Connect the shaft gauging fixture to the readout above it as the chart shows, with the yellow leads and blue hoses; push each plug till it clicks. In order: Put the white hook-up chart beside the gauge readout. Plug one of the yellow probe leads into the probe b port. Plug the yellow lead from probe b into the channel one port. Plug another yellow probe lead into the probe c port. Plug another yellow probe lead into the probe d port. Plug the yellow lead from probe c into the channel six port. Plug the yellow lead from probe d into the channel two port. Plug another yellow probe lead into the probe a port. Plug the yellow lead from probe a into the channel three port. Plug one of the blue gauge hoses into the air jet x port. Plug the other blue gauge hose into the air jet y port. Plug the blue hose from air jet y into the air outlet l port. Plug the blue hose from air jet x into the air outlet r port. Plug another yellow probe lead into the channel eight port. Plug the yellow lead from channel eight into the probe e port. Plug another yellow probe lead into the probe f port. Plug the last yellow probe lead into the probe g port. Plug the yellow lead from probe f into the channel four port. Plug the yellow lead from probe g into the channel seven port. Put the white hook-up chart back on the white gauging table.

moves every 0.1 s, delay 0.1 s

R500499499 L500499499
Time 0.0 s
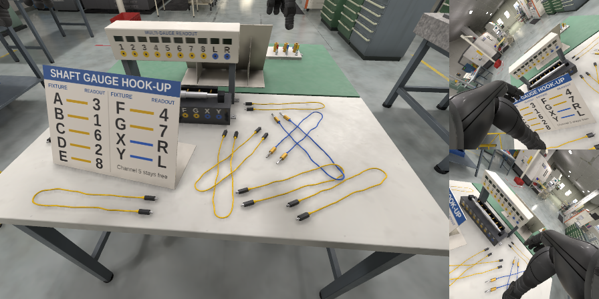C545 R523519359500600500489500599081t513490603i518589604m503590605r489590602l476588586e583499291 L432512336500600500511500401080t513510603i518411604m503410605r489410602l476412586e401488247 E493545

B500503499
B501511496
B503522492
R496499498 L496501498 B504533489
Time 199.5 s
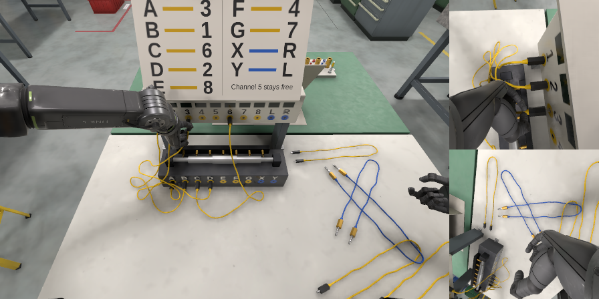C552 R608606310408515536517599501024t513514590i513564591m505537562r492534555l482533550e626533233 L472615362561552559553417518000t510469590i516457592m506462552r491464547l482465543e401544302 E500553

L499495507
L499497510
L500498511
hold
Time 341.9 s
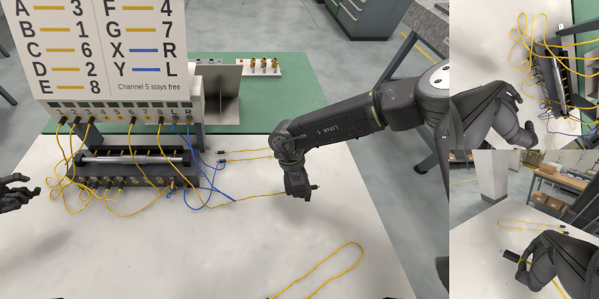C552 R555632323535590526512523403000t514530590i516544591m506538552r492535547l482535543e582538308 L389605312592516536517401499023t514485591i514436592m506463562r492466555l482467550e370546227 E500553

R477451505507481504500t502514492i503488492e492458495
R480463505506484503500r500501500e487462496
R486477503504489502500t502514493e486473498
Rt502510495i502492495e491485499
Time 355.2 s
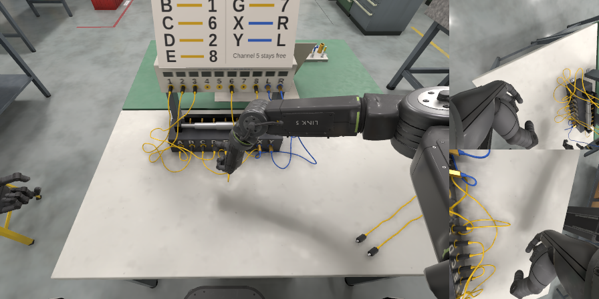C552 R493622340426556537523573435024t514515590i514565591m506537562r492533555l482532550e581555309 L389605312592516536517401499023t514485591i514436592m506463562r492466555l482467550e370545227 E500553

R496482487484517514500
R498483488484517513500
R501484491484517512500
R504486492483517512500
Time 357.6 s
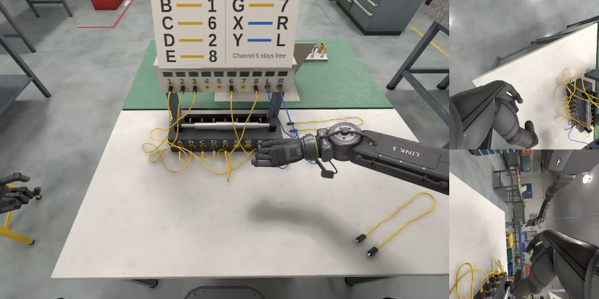C552 R526614333445569546418465454024t514515590i514565591m506537562r492533555l482532550e616566275 L389605312592516536517401499023t514485591i514436592m506463562r492466555l482467550e370546227 E500553

R540510492481517506500
R541510491481518506500
R542510489481518505500
R543510487481518505500
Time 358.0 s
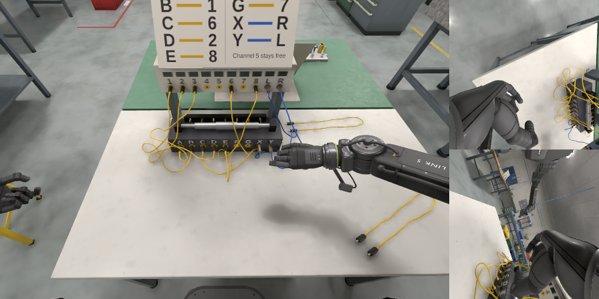C552 R538617331448575541415452479024t514515590i514565591m506537562r492533555l482532550e621565266 L389605312592516536517401499023t514485591i514436592m506463562r492466555l482467550e370546227 E500553

R543511485481517505500
R544511484481517505500
R545510483481518505500
R546510482481518504500
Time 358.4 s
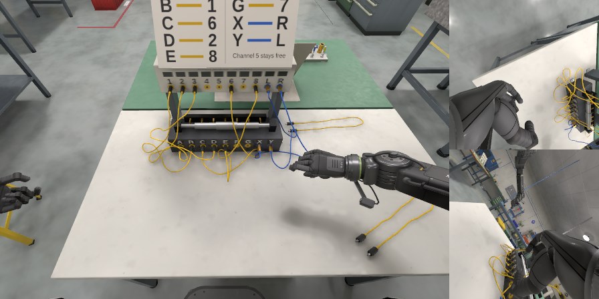C552 R552621326451580534416446506024t514515590i514565591m506537562r492533555l482532550e624561256 L389605312592516536517401499023t514485591i514436592m506463562r492466555l482467550e370546227 E500553

R546510481481518504500
R546510479481518504500
R547509478482518504500
R548508477482519504500
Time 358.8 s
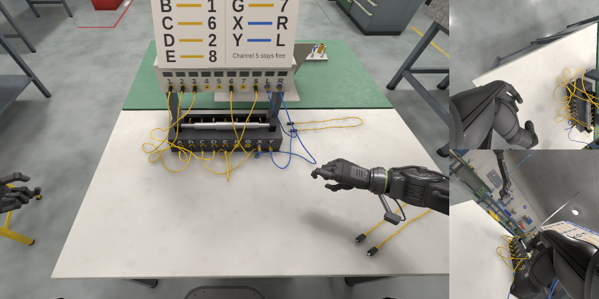C552 R566624320453584527423446534024t514515590i514565591m506537562r492533555l482532550e627555248 L389605312592516536517401499023t514485591i514436592m506463562r492466555l482467550e369546227 E500553

R548507475482519504500
R549507474482519504500
R549507473482519503500
R549506472482519503500
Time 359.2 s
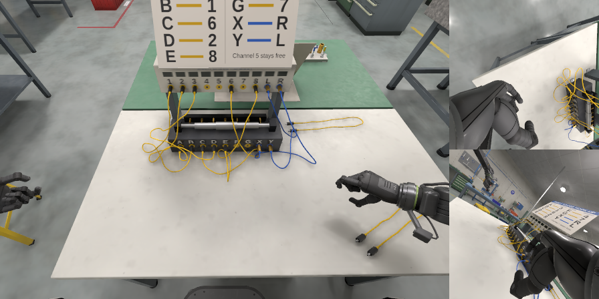C552 R582626312454587520435452559024t514515590i514565591m506537562r492533555l482532550e628548240 L389605312592516536517401499023t514485591i514436592m506463562r492466555l482467550e369546228 E500553

R549506471482519503500e500481479
R549507471483520503500e499483481
R548510470483520503500e499487482
R548514469483520502500
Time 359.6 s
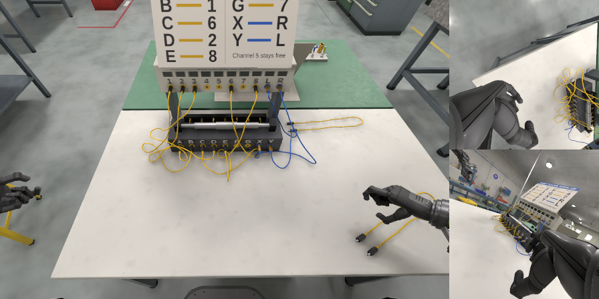C552 R597629303455588513451464579024t514515590i514565591m506537562r492533555l482532550e628543234 L389605312592516536517401499023t514485591i514436592m506463562r492466555l482467550e369546228 E500553

R546524469483520502500
R542535470484518501500
R530549474486514500500
R517557479489508498500
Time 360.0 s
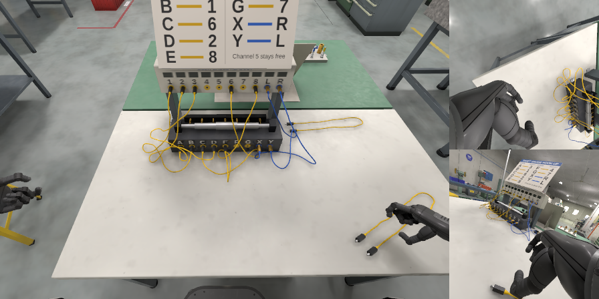C552 R610639294454589506469478593024t514515590i514565591m506537562r492533555l482532550e628544234 L389606312592516536517401499023t514485591i514436592m506463562r492466555l482467550e369546228 E500553

R505557484492503497500
R498549489495500497500
R495533493
hold
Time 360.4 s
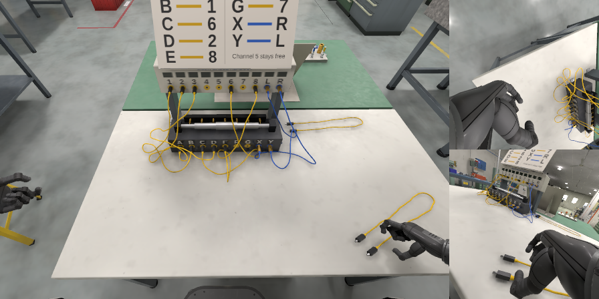C552 R611655289456590501471485595024t514515590i514565591m506537562r492533555l482532550e627553241 L389606312592516536517402499023t514485591i514436592m506463562r492466555l482467550e369546228 E500553

R498506498
hold
hold
hold
hold
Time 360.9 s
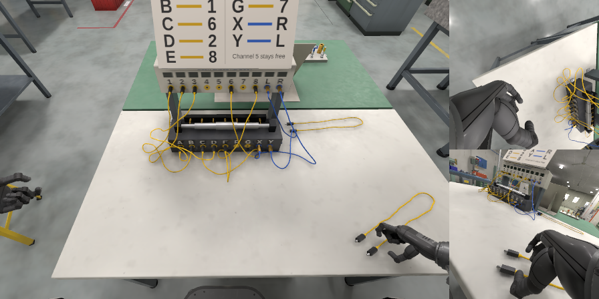C552 R611656289457590500471486595024t514515590i514565591m506537562r492533555l482532550e627554241 L389606312592516536517401499023t514485591i514436592m506463562r492466555l482467550e369546228 E500553

hold
R499500500
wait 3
R500505499t500502500i500497500
R500511499500499500500t500504500i500495500
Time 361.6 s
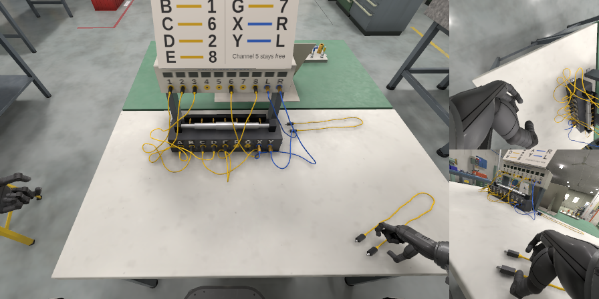C552 R610657289457590501471485595023t514515590i514564591m506537562r492533555l482532550e627554242 L389606312592516536517401499023t514485591i514436592m506463562r492466555l482467550e369546228 E500553

R500518499t500504500
R500522499499499500500t500503500i500495500
R500523499i500496500
R500520499t500502500
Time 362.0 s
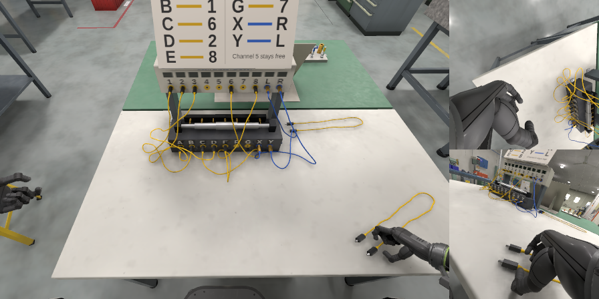C552 R611663289457590500470486594016t514519591i514558592m506537562r492533555l482532550e626560245 L389606312592516536517401499023t514485591i514436592m506463562r492466555l482467550e369546228 E500553

R500513499t500503500i500498500
R500507499t500501500
Rt500502500i501496499m500500499r500500499
Rt500506499i502492497m500500497r500500498l500500498
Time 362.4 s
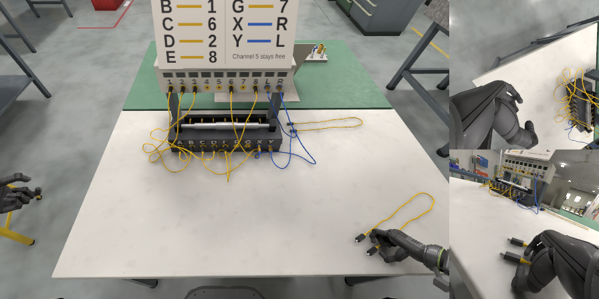C552 R611666289457590499470487594012t515521589i514556591m506537562r492533555l482532550e626562247 L389606312592516536517401499023t514485591i514436592m506463562r492466555l482467550e370546228 E500553

Rt500510498i502489495r500500497
Rt499500501i499503501m500500501r500500501l500500501
Rt498497502l500500501
R500501500t498495503r500500502
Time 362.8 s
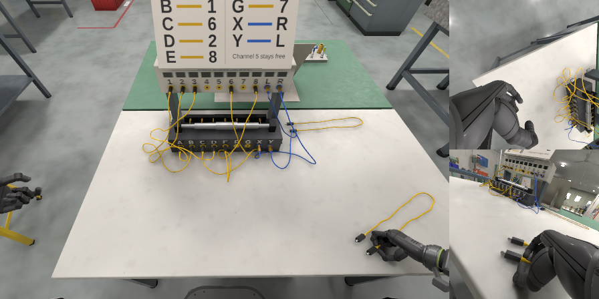C552 R611666289457590499470487594006t516526588i515553591m506537561r492533555l482532550e626562246 L389606312592516536517401499023t514485591i514436592m506463562r492466555l482467550e369546228 E500553

Rt498495503
Rt498494503
Rt497494503
Rt497493504
Rt498497503i500497500
Rt499501501i501495500
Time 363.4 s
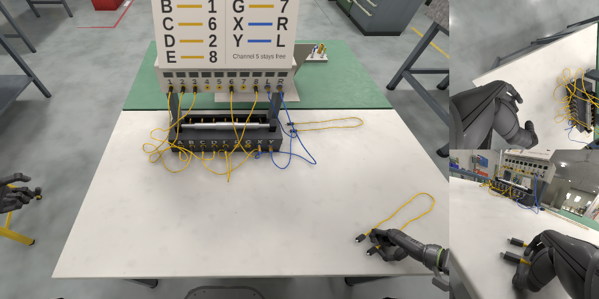C552 R611666289457590499470487594009t515525589i514556592m506537562r492533555l482532550e626562246 L389606312592516536517401499023t514485591i514436592m506463562r492466555l482467550e370546228 E500553

hold
Rt499502501i501495500
Ri500495500
Rt499502501i500495500
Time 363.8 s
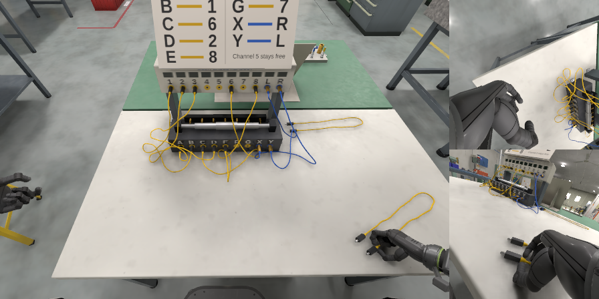C552 R611666289457590499470487594004t516527589i515550592m506537562r492533555l482532550e626562247 L389606312592516536517401499023t514485591i514436592m506463562r492466555l482467550e369546228 E500553

Ri501495500
Rt499497501i500499500
Rt499503499i501495497m500500499r500500499
Rt500508497i502491494m500500497r500500498l500501498
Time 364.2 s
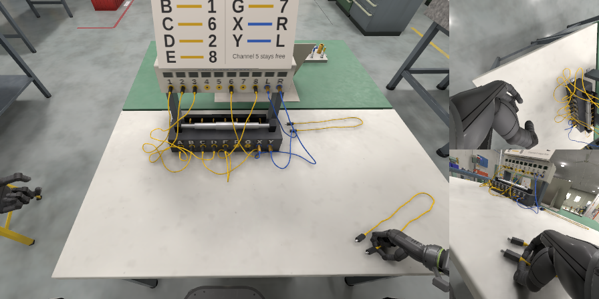C552 R611666289457590499470487594001t516528589i516546592m506537562r492533555l482532550e626562247 L389606312592516536517401499023t514485591i514436592m506463562r492466555l482467550e370546228 E500553

Rt500512495i502488492r500500497l501500498
Rt500512495m500500497l501500498
Ri502489494m500500497r500500498l501501498
Rr500500498l501500498
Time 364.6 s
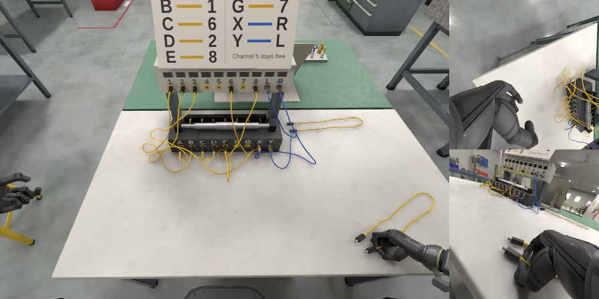C552 R611666289457590499470486594000t516530589i517544590m506537559r492533553l483533547e626562247 L389606312592516536517401499023t514485591i514436592m506463562r492466555l482467550e369546228 E500553

Rm500500497r500500498
Rt500512494i502488492r500500498l500500498
R500500500
R500494500i502488493m500500498r500500498l500500498
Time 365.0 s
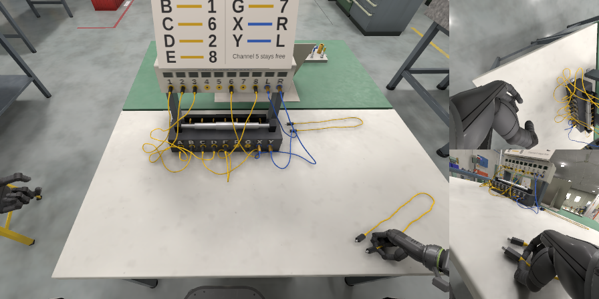C552 R611666289457590499470486594000t516530589i516544591m506537556r492533550l483533545e626562247 L389606312592516536517401499023t514485591i514436592m506463562r492466555l482467550e369546228 E500553

R500487500
R500480499t500511495i502490494m500500498r500501498l500501499
R500477499t500507497i501493496m500501498
R500482499t500506498i501494497
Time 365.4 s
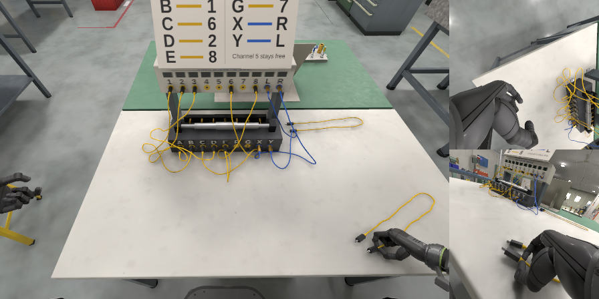C552 R611662289457590499470487594000t515530590i516544591m506537554r492534548l482534544e627558244 L389606312592516536517401499023t514485591i514436592m506463562r492466555l482467550e369546228 E500553

Rr500501499l500501499
Rt500507497
hold
hold
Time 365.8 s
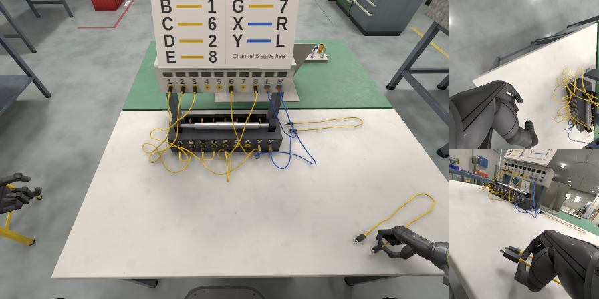C552 R611659289457590499470487594000t515529590i516544592m506538552r492535547l482535543e627556243 L389606312592516536517401499023t514485591i514436592m506463562r492466555l482467550e369546228 E500553

Rr499501500
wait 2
R499487499
R498474500500501500500
R494459502498506498500
